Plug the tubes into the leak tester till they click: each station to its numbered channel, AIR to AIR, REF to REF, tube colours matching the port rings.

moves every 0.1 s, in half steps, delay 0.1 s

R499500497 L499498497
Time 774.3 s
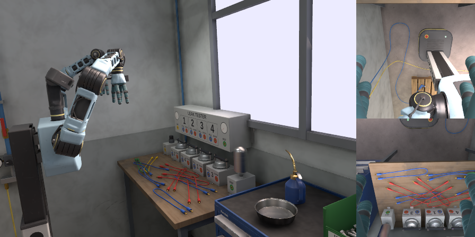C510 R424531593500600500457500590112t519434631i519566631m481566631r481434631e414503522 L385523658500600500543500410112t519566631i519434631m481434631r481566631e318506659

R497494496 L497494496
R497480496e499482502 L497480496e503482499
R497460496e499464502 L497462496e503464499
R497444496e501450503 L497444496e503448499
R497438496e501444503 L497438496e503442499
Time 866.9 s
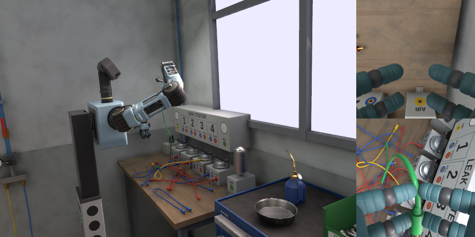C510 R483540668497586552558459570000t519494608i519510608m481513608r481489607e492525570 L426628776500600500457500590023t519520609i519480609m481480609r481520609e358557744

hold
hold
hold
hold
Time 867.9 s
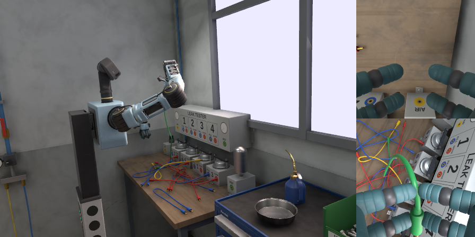C510 R487538660497586551556459572000t519494608i519510608m481513608r481489607e492527563 L425628776500600500457500590023t519520609i519480609m481480609r481520609e358557744

R583460351499486493500e483518412
R584460350498484490500e480518422
R587460349498482490500e478516431
R588460347497482488500
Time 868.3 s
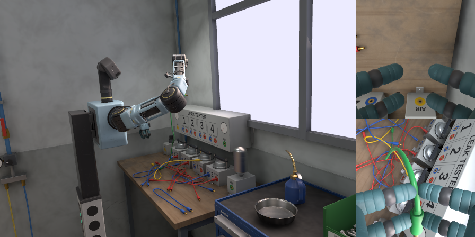C510 R500533638497586552550457575000t519494608i519510608m481513608r481489607e490530549 L426628776500600500457500590023t519520609i519480609m481480609r481520609e358556744

R588460347497482488500
R589460345497482488500
R588462347497480488500t500516484
R586464346498480486500e483484481
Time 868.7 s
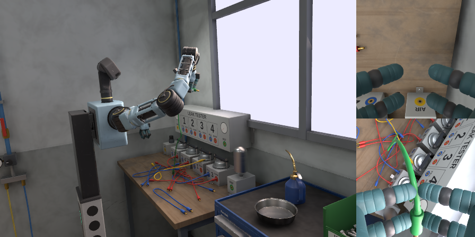C510 R514527615497586551539454580000t519494608i519510608m481513608r481489607e487532540 L426628776500600500457500590023t519520609i519480609m481480609r481520609e358556744

R579474347498478486500e472468475
R559510351498478486500e465486454
R531550362498478486500e461520434
R493598390497478483500e449560408
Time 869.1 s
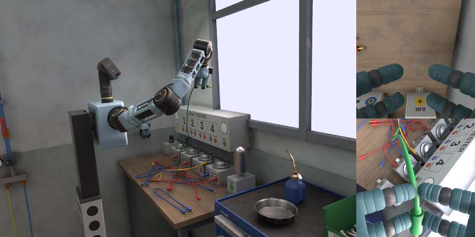C510 R527523592497587550527453584000t519494608i519510608m481513608r481489607e483530536 L426628776500600500457500590023t519520609i519480609m481480609r481520609e358556744

R464630423496478485500
R441650452489476486500
R430656466484476488500
R425658475479476488500
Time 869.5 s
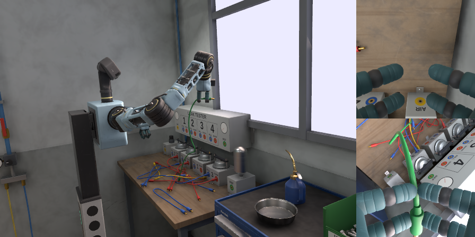C510 R525540578499588548513453587000t519494608i519510608m481513608r481489607e474540521 L426627776500600500457500590023t519520609i519480609m481480609r481520609e358556744

R425658477477474489500
R425658477476474490500
R424658474475474492500e420544459 Le502500501
R425658475475474492500
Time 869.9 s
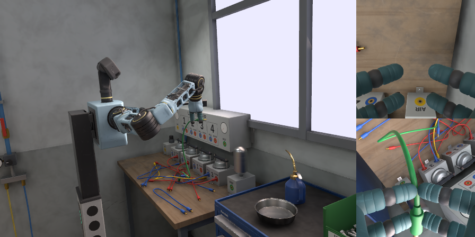C510 R514565574500593537498463593000t519494608i519510608m481513608r481489607e461550511 L426628776500600500457500590023t519520609i519480609m481480609r481520609e358556744

R429660477477474493500
R444662482476474495500
R464664491476476495500
R500662504476476495500
